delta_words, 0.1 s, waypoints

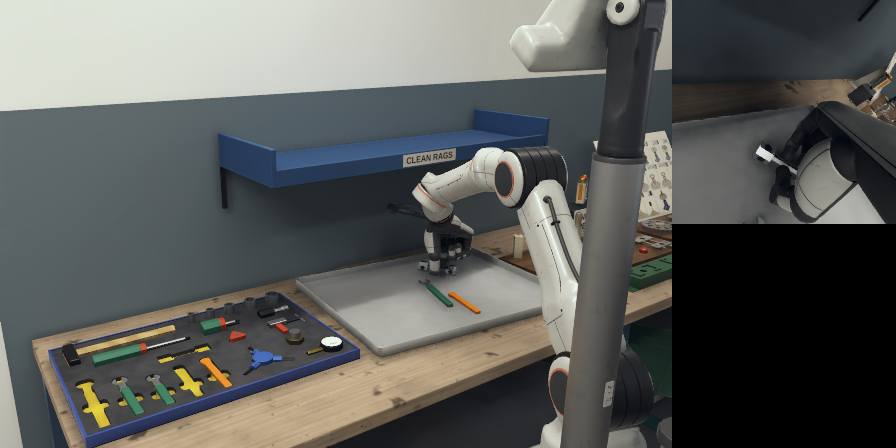R 271 611 1562, 1 100 3, 44 -3 90, 0, tips 25 51 154, 26 80 156, 9 61 101, -14 57 90, -30 56 81. Base. Camera 1436, 0 29 96, 100 1 0

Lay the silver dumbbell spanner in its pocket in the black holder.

R up 7 away 1 tipaway 1 open 1t501510496i502491495m500500496r500500496l501501498 B500500501
